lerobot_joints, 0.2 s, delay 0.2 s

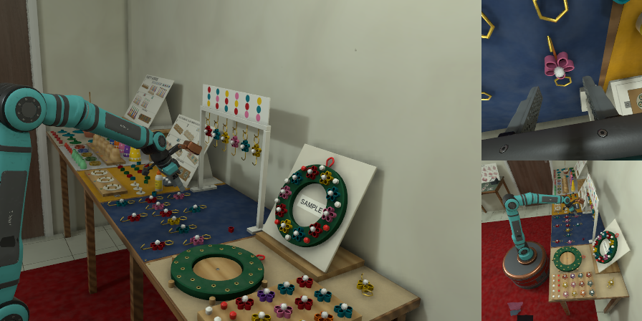R joints -26 6 108 -19 39 36, 744 278 52, 50 1 -86, -3 100 0, 56. Base. Camera 91 -1139 601, 54 80 -26, 84 -54 6
{"j1.pos": -25.8, "j2.pos": 6.5, "j3.pos": 107.6, "j4.pos": -19.3, "j5.pos": 39.5, "j6.pos": 36.3, "grip.pos": 51, "forward.pos": 0.0, "left.pos": 0.0, "turn_left.pos": 0.0}

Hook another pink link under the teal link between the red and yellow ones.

{"j1.pos": -25.4, "j2.pos": 8.4, "j3.pos": 108.7, "j4.pos": -19.6, "j5.pos": 36.8, "j6.pos": 36.9, "grip.pos": 51, "forward.pos": 0.2, "left.pos": -0.1, "turn_left.pos": 0.0}
